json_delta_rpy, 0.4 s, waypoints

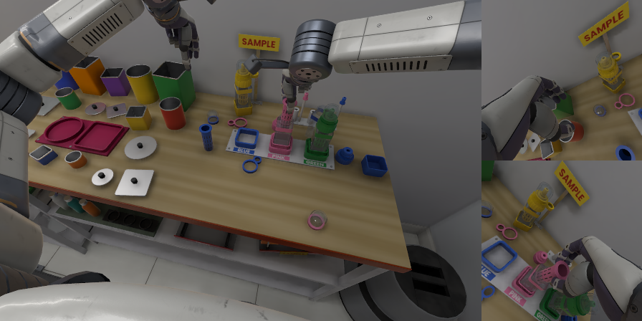R 613 0 173, 7 -9 -99, 98 18 6, 24, tips 15 28 124, 24 66 125, 6 67 125, -10 43 56, -22 42 51. L 649 279 244, 0 1 -100, -99 -17 0, 48, tips 15 -15 124, 24 -78 125, 6 -79 125, -10 -40 66, -21 -39 59. Base. Camera 123 17 531, 60 14 -78, 23 -97 0

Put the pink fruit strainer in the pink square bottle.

{"right": {"position": {"x": 0.1, "y": 0.7, "z": -34.0}, "rotation": {"roll": 0.0, "pitch": -0.1, "yaw": 0.1}, "grip": 0.09, "thumb": {"thumb_x": 0.8, "thumb_y": 8.9, "thumb_z": -2.6}, "index": {"index_x": -0.6, "index_y": -3.9, "index_z": -0.9}, "middle": {"middle_x": -0.1, "middle_y": -4.8, "middle_z": -1.8}, "ring": {"ring_x": -0.1, "ring_y": 0.2, "ring_z": -0.1}, "little": {"little_x": 0.4, "little_y": 0.0, "little_z": -0.1}}, "left": {"position": {"x": 0.1, "y": 0.3, "z": -0.6}, "thumb": {"thumb_x": 0.2, "thumb_y": 0.3, "thumb_z": 0.0}, "index": {"index_x": 0.0, "index_y": 0.1, "index_z": 0.0}, "middle": {"middle_x": -0.1, "middle_y": -0.2, "middle_z": 0.0}, "ring": {"ring_x": -0.1, "ring_y": -0.2, "ring_z": -0.1}, "little": {"little_x": 0.3, "little_y": 0.0, "little_z": 0.0}}}
